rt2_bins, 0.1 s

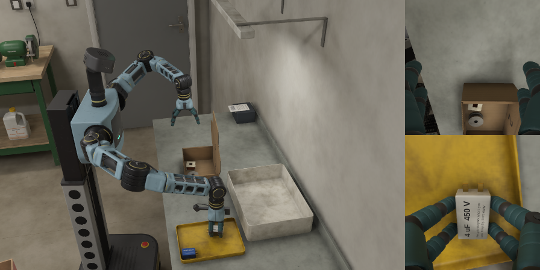R 553 -394 21, 0 0 -100, 12 99 0, 33, tips 18 -24 131, 19 25 131, -19 25 131, -19 -25 131. L 412 230 170, 0 0 -100, 100 9 0, 112, tips 19 66 131, 19 -66 131, -19 -66 131, -19 67 131. Base. Camera 522 -1576 1222, -1 85 -53, 100 0 -2

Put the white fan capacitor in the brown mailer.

0 128 128 128 128 128 128 216 128 128 128 128 127 127 128 127 127 128 129 127 128 128 128 128 128 128 0 128 128 128 128 128 128 128 128 128 128 128 128 128 128 128
